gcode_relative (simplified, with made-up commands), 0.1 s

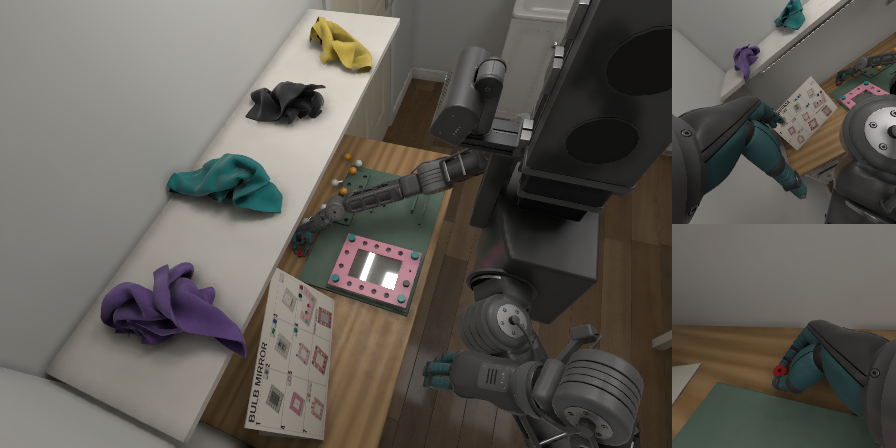R 657 -1 14, 0 68 -73, 100 0 0, 8, tips 16 29 125, 15 62 127, 6 44 74, -10 40 66. L 72 374 574, 0 0 -100, -100 0 0, 96, tips 15 12 123, 21 -106 124, 4 -106 125, -13 -107 122. Base. Camera 159 537 1250, 28 -47 -84, -93 -36 -11

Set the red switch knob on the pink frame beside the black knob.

T1 G91 G1 X-0.3 Y0.1 Z1.3 A0.0 B0.0 C0.0 S0.0
T1 M100 (thumb) 0.0 2.1 -1.0
T1 M100 (index) 0.1 -2.4 -1.0
T1 M100 (middle) 0.0 0.0 -2.0
T1 M100 (ring) 0.0 0.0 -2.0
